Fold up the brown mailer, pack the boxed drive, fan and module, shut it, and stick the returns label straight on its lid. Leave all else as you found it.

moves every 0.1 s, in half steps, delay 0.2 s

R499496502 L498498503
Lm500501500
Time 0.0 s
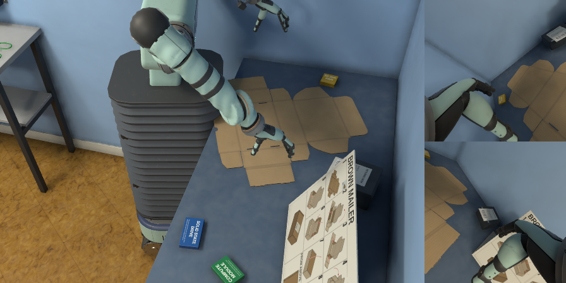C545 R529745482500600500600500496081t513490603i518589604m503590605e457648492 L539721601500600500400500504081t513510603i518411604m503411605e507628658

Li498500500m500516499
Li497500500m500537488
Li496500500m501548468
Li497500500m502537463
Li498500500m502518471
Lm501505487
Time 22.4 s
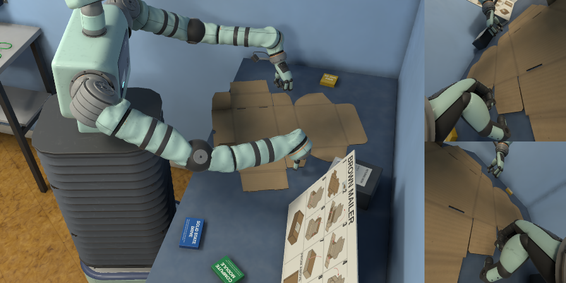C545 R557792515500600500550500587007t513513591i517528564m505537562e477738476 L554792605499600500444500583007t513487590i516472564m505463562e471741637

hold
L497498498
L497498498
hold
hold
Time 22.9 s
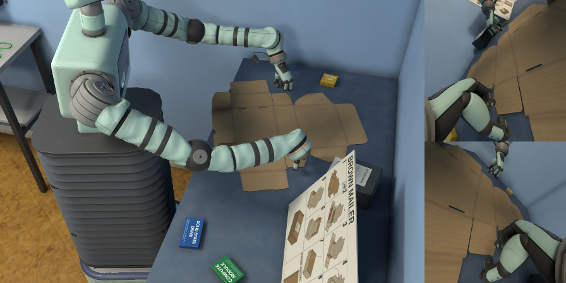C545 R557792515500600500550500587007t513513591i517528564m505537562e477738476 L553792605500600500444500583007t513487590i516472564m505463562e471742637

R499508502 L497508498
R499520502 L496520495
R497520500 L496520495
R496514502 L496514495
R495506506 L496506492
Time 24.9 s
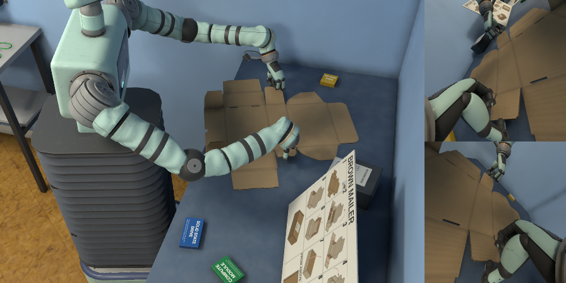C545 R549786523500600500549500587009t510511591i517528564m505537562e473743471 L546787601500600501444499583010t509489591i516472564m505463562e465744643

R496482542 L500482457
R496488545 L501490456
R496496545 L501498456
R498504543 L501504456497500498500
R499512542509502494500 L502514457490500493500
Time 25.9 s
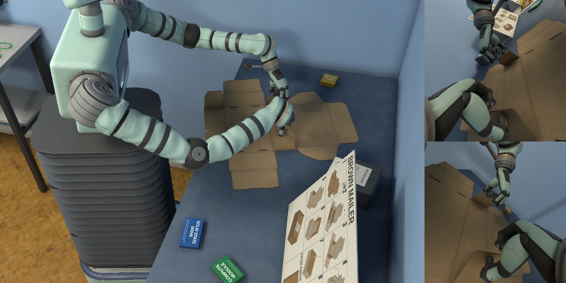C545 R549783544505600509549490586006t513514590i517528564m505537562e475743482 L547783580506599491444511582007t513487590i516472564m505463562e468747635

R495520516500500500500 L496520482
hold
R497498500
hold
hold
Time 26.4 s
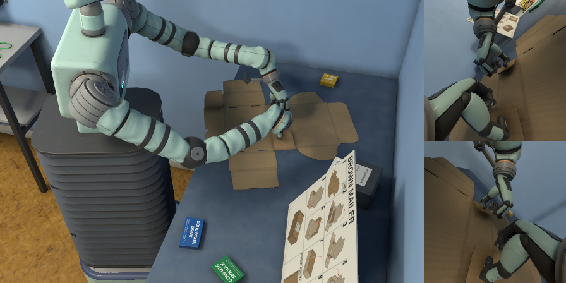C545 R549790550508599514549484586007t513513591i517528564m505537562e473746486 L548790574509599487444516582007t513487590i516472564m505463562e467750630

hold
L497496500
hold
L497496500
hold
hold
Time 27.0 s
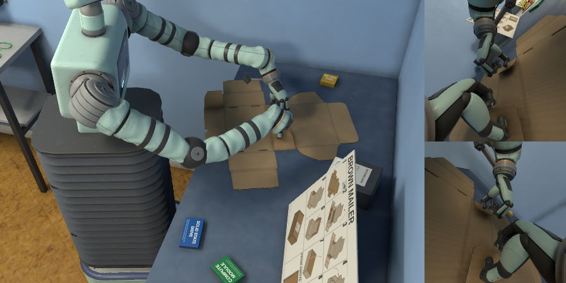C545 R548790551508599514549484586007t513513591i517528564m505537562e473746486 L547790574509599487444516582007t513487590i516472564m505463562e466750630

R500460477487500508500 L497460520511500508500
R499426454476500512500 L496426545522500514500
R498428433480500510500 L494428565519500512500e519456534
R492446417490500507500 L487446578511500508500
R471466416496498505500 L464466578505502504500
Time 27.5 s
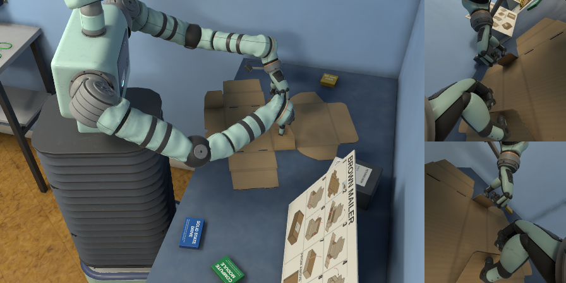C545 R549780544503600503550496587007t513513591i517528564m505537562e476742483 L547780581503600497444504583007t513487590i516472564m505463562e469745634

R443484422499494502500 L439484572502506501500
R426494429500494500500 L422494564500508500500
R418500436500494500500 L412500557500508500500
R414502438499492502500 L410502553500506503500
R415504436500492503500e438518433 L413504552500506503500
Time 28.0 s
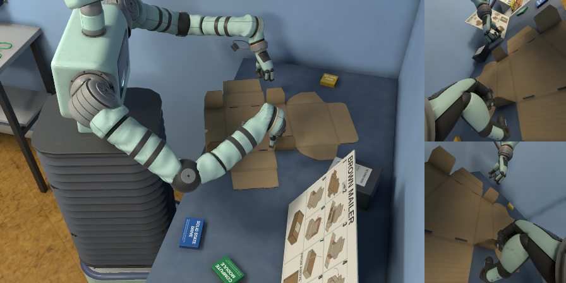C545 R538775524501600500547499588007t513513591i517528564m505537562e469744463 L535775599501600500446500584007t513487590i516472564m505463562e459742651

R417506438500492503500e432516437 L413504552499508502500e421500548
R418508439500492503500 L413508552499508502500
R427520438500494503500 L422522554500506503500
R441538438499494502500 L438540556502506501500
R466564445 L463562552
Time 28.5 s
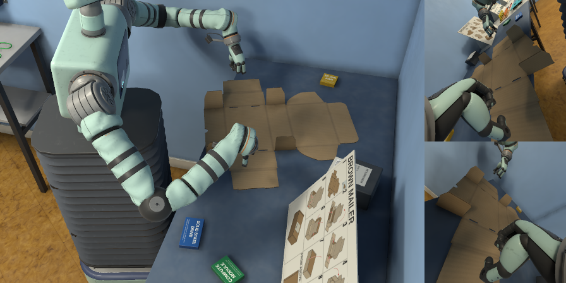C545 R514777506501600500541499591007t513513591i517528564m505537562e451748443 L509777616501600500452500588007t513487590i516472564m505463562e437742667

R490576453 L486574545
R500548473 L498548526
R499514492 L500514507
L497500500500500500500
hold
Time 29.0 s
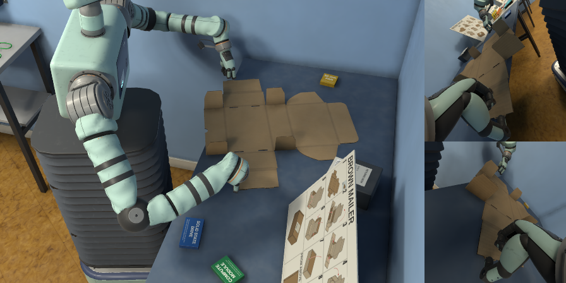C545 R508792494500600500539500592007t513513591i517528564m505537562e437752438 L503792627500600500454500589007t513487590i516472564m505463562e425745668

hold
hold
hold
R500508500 L500508497
R500520500e495516514 L500516493
R499520502 L498516493
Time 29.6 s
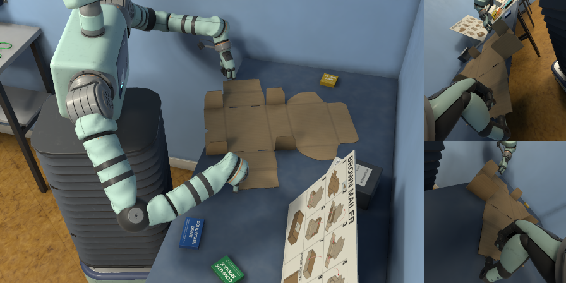C545 R508792494500600500539500592007t513513591i517528564m505537562e437752438 L503792627500600500454500589007t513487590i516472564m505463562e424745668

R499514502 L498514493e500516487
R496508505 L499508492
R496500509 L497500490
R495500514 L497496488
R496496512 L497494488
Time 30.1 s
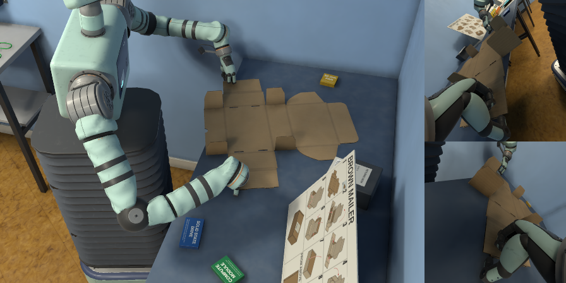C545 R508796495500600500539500592007t513513590i517528564m505537562e436755440 L503796625500600500454500589007t513487590i516472564m505463562e425749666

R496484509503500500500 L498484489498500499500
R498472509504500498500 L497470490494500498500
R497464510511500496500 L496464489489500494500
R496462512519500492500 L497464488483500492500
R495464514522502491500 L499466484480500490500
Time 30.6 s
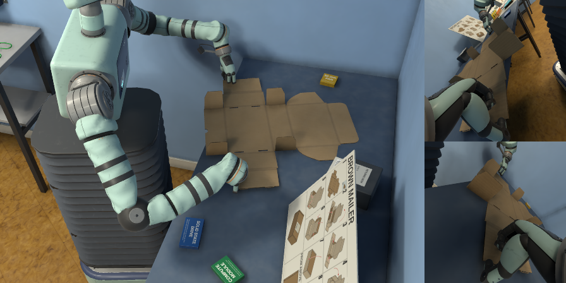C545 R507794497500600501538499592009t511510592i517528564m505537562e437754440 L503793623501600498454502589010t511489591i516472564m505463562e424748666

R497466518522502491500 L499466482480500490500
R496470522520500493500 L498470479480498490500
R496472525520500493500 L498474476482498491500
R497476528520500493500 L499478472482500491500
R497480530519500494500 L500482470482500491500
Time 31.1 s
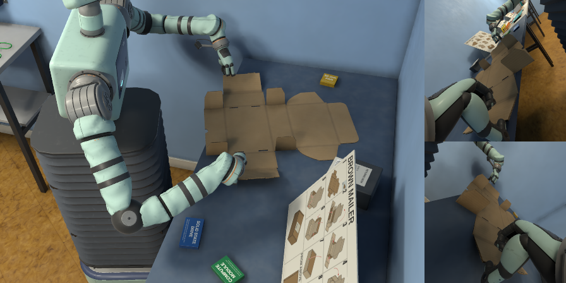C545 R507784500508598518538481590010t509509592i517528564m505537562e433755439 L502784620510598482456520587011t510490591i516472564m505463562e420749667

R496486535514500495500e493522522 L501486466485500494500
R499492534510502497500 L501492466490500497500
R500500523 L502500477
R500506513
R500508507503500500500
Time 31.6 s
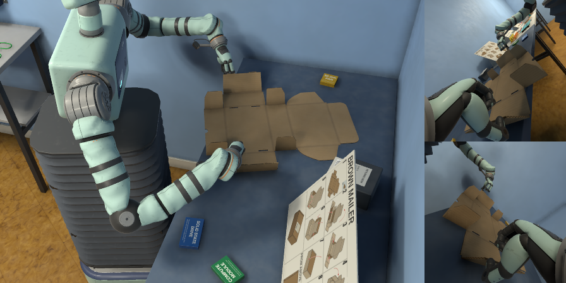C545 R507778507513595529536468587007t510513590i517528564m505537562e432758442 L502778613515595471457533584007t510487590i516472564m505463562e419751665

hold
hold
R503512472496500502500 L501512528503500502500
R506520445490500503500 L502520557509500504500e496490509
R506534442488500506500 L502532557512498507500
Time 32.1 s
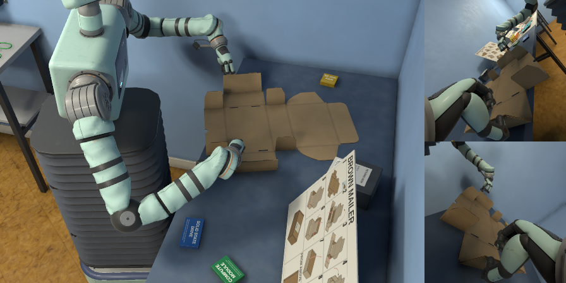C545 R507777508513595530537467587005t511514590i517528564m505537562e432758442 L503777612515594471457533584006t512486590i516472564m505463562e420751665

R502544451485500506500 L497542548515498506500
R499554472484500505500 L496556529515500506500
R498558493484500505500 L498560506515500506500
R497534520489500504500 L501532478512500504500
R497502540 L500500460
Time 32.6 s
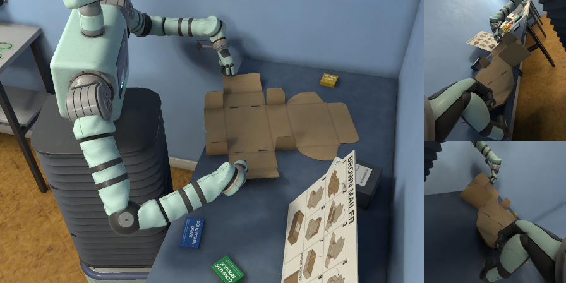C545 R508789495508598519538480590007t513513591i517528564m505537562e431756439 L503789625509598481455521587007t513487590i516472564m505463562e419750666

R496474539507500498500e504510515 L499474462494500498500
R496454532515500494500 L498456469485500494500
R496450529519500492500 L497450470483500490500
R494454531519500492500 L498452466483500490500
R498456533519500492500 L498456463482500491500e495518486
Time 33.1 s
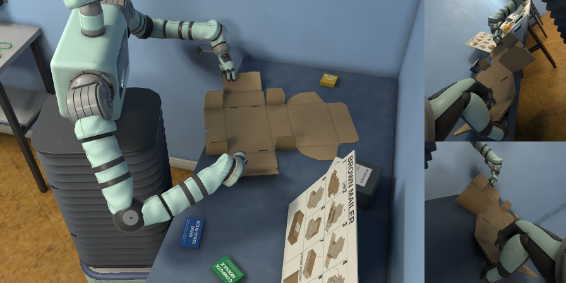C545 R508787505509597521538477590007t513513591i517528564m505537562e433758442 L503787616510597480456523587007t513487590i516472564m505463562e421751664

R498458536519500492500 L499460462482500491500
R496460539515500494500 L500460460485500494500
R494460541511500496500 L500460460489500494500
R496460542 L500460457
R498462543i499499500 L499462454
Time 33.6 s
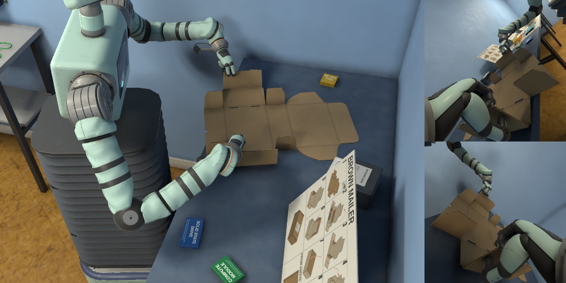C545 R507775515515592536535461585009t512511591i517528564m505537562e432760445 L504775605518592465458539582009t512489591i516472564m505463562e420755662

R497466548499500502500e530500520 L500466453502500501500i501502500
R497470550498500503500i499498499e535500526 L501470448503500502500
R499476554495502504500m500498498e540498527 L502476447505500504500m500502498
R498484546492502504500i500499498e538496523 L502484454506498505500
R501498496e505496496 L499498504
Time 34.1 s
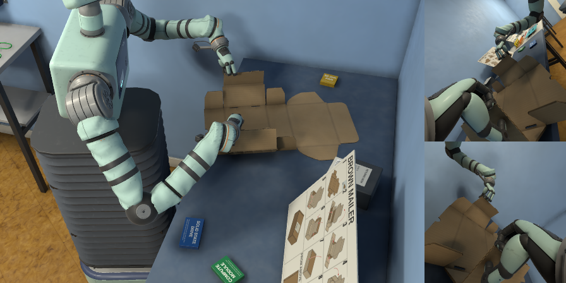C545 R507766526515593535535462586012t510509592i516528565m505539564e440760449 L504766594518593467458538583012t510491592i517472565m505462564e427753662

R502512441i501501500e472494467 L496510559i499499500
R498524419500500500500e458492459 L493524580500500500500
R500534417499500502500e458494466 L493534580502500501500
R502542421496500502500e463494472 L496542579505500504500
R504538425493500502500e472492474 L498538576508500503500
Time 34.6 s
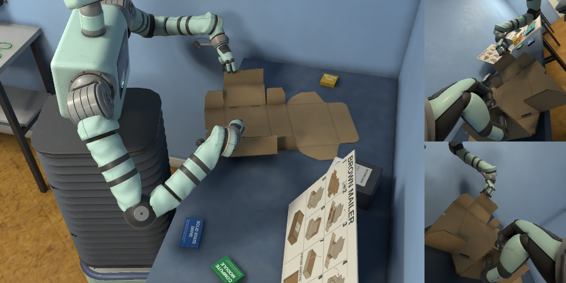C545 R507769518513594531536466587007t513513591i517527563m505536562e439758445 L504769602516594470457534584007t513487590i516473564m505463562e426750664

R503500432489500504500 L498500569509500504500
R500458443485500506500 L497458558514500508500
R500428470482500507500 L497430530517500508500
R499420494484500505500 L498422503517500508500e533438530
R499448502489500504500 L498448496511500506500
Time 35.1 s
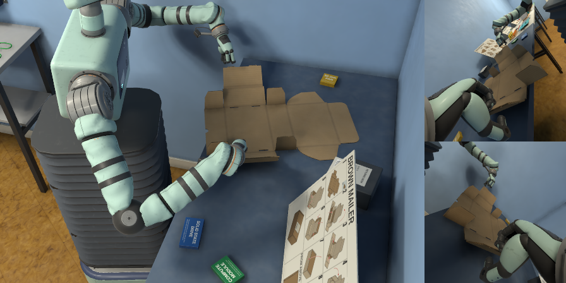C545 R508769500509597522537476590007t513513591i517528564m505536562e435751436 L503769620511597478456524586007t513487590i516472564m505464562e421743671

R499482502
L498496499
L498496499
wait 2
Lt500500501i500500504m500500501
Lt501503507i501495522m500499510
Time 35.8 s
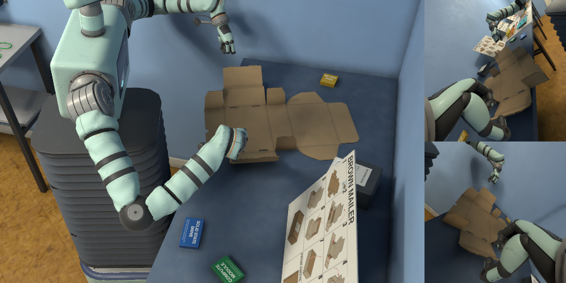C545 R508760500507599515538483591007t513513591i517528564m505536562e441742431 L503760620508598485455517588007t513487590i516472564m505464562e425734675

Lt503511512i501476538m499488529
Lt502519512i501446536m498469540
Lt501519507i500448521m499451533
Lt499514502i500462504m500462517
Lt497506500i500482497m500476503
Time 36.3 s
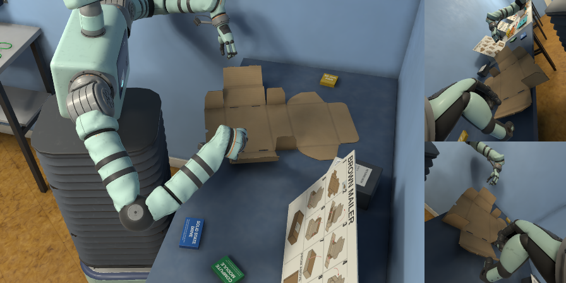C545 R508760500507599516538483591007t513513591i517528564m505536562e441742431 L503760620508598484455517588045t515500603i517439606m504448597e425734675

Lt498503499m500488499
hold
hold
Ri500500502
Rt501498505i500503518m500500507
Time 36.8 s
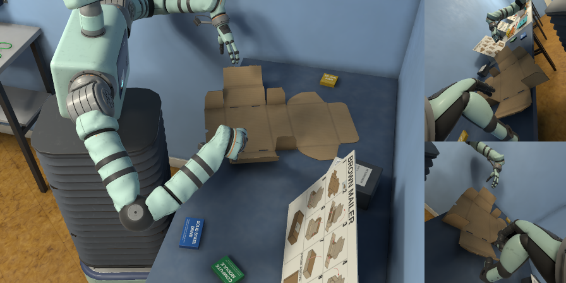C545 R508760500507599516538483591007t513513591i517528564m505536562e441742431 L503760620508598484455517588081t513511603i517411604m504411605e425734675

Rt501491511i501521537m499507524
Rt501482513i501544540m498529539
Rt501479508i501551525m498548535
Rt500486503i500544506m499547521
Rt499494499i500524497m500525505
Rt498497499i500512497m500513500
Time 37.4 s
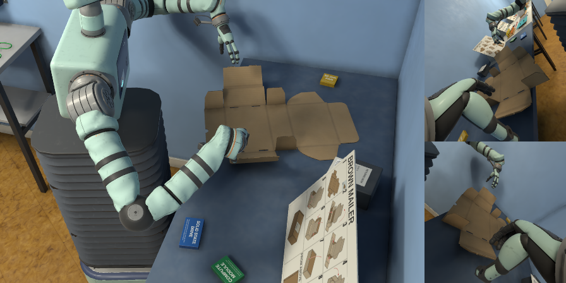C545 R508760500507599516538483591052t514497604i518564607m503558600e441742431 L503760620508598484455517588081t513511603i517411604m504411605e425734675

hold
hold
hold
R498500543496494502500t500511501i500491501m500494500 L527496488503510502500t500489501i500508501m500506500
R497504588492486501500t500516501i500485501m500489500e561510546 L554494475506518505500t500483501i500513501m500512500
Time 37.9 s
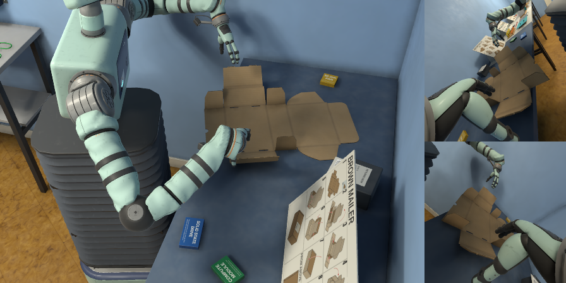C545 R508760500507599516538483591081t512490603i518589604m503589605e441742431 L503760620508598484455517588081t513511603i517411604m504411605e425734675

R502508601490484503500t500516501i500486501m500489500e568512559 L566494472508520506500t500484501i500514500m500512500
R499508602490484503500t500513500i500488500m500489500e569506564 L566492472508520506500t499486500i500511500m500512500
R496504599490484503500t500513500i500488500m500488500e567502568 L560490473506522505500t499487500i500512500m500512500
R493504600490484503500t500513500i500489500m500488500e564500575 L557490470506522505500t500495500i500511500m500512500
R494508598492484501500t500506500i500493500m500488500e557500580 L558490469506520505500t500496500i500505500m500510500
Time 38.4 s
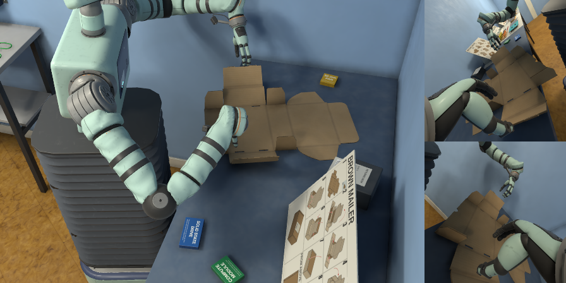C545 R508762521503600509528491596057t512506604i518573606m503577605e456744443 L517760615501599489468510594057t513494604i517426605m504423605e445732669

R497516598492484501500t500503500i500495500m500495500e548502583 L560492470506520505500t500497500i500504500m500505500
R498528593494486501500t500502500i500496500m500494500e533510582 L563496470508520503500m500503500
R494538588497490500500m500499500e517520578 L560500467508518503500i500503500m500501500
R495548584500492500500t501513498i500491498m500495499 L547514460506514502500t501489498i500509498m500505499
R494552581503492500500t500501500i500498500m500499500 L534528455504510501500t500498500i500502500m500501500
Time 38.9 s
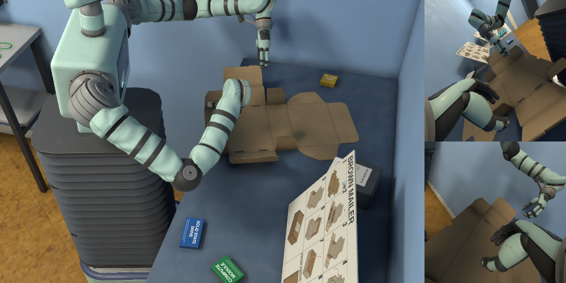C545 R507767548500600500513500599034t512516604i518561605m503564606e470744465 L534759607493600496488503599037t512486604i517436605m504436605e469727653

R493554580501494498500i500501500m500498500 L522538454t500501500i500498500
R495550574501494498500 L514542458
R496530545 L504526475
L499506492
hold
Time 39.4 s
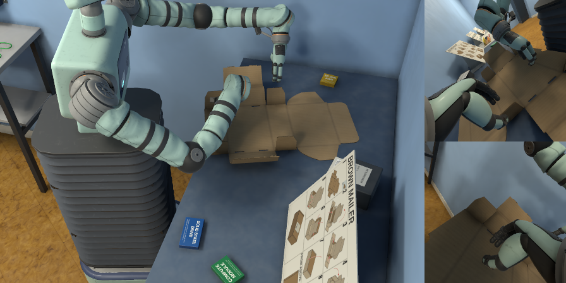C545 R506781569499600499506501600027t512520604i518558605m503561605e471749486 L544766597491600499497500600031t513482604i517439605m504438605e479727636

hold
hold
hold
R500516500 L498510499
R500532500 L498522496
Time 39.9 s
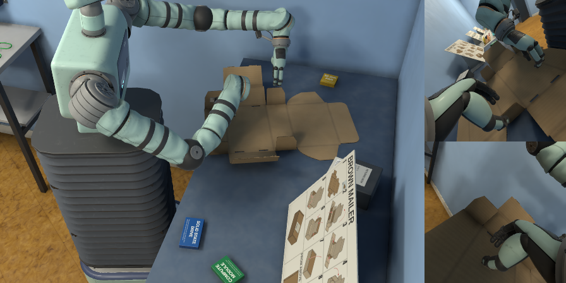C545 R506783573500600500505500600029t512518604i518560605m503560605e470750488 L544769595491600500496500600034t512484604i517437605m504438605e479728636

R500532497 L498528496
R500528497 L498528496
R498524499 L498526496
R498518499 L500524497
R497510498i500501500 L498514496
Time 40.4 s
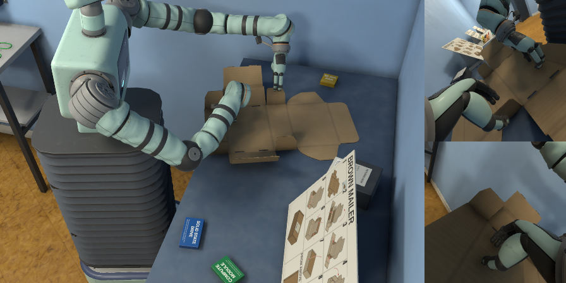C545 R507790573500600500505500600029t512518604i518560605m503560605e468752489 L544774594491600499496500600034t512484604i517437605m504438605e479730634

Rt501501500m500501500
R500512497
hold
hold
Ri500502501 Lt500498500i500502500m500502500
Rm500501501 Lt500496500i500504500m500505500
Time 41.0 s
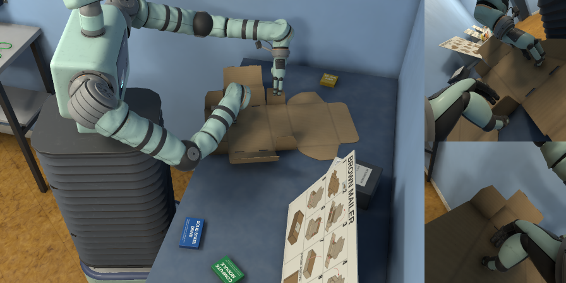C545 R506792573500600500505500600029t512518604i518559605m503560605e468752489 L544779594491600500496500600034t512484604i517437605m504438605e479732632

hold
Rt502502501m501502501 Lt500496500i500504500m500505500
Lt500497500i500504500m500505500
Ri500503501 Lt500497500i500504500m500505500
Lt500497500i500504500m500505500
Rm500501500 Lt500497500i500504500m500505500
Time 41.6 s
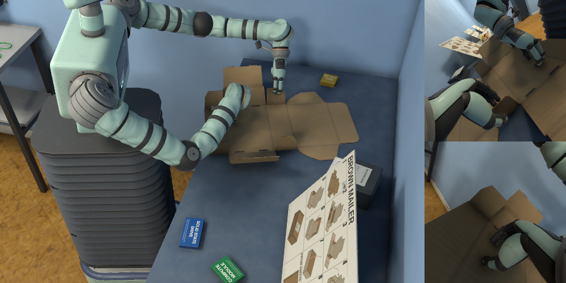C545 R507792573500600500505500600029t512518605i518559605m504560605e468752489 L544779594491600500496500600024t513480604i517442605m504444605e479732632

Lt500497500i500504500m500505500
Ri500503500m499501500 Lt500497500i500504500m500505500
Rt502501500m499500500 Lt500497500i500505500m500505500
Lt500496500i500505500m500505500
Rm500499500 Lt500496500i500505500m500505500
